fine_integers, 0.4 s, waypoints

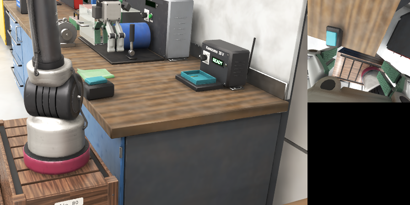R 476 114 221, 0 -1 -100, 4 -100 1, 112. Camera 57 -1091 521, 41 84 -36, 90 -42 5
47620,11366,22074,31299,572,-22,11191

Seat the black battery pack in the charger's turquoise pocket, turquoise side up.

48520,25508,13171,31276,1627,-58,11194
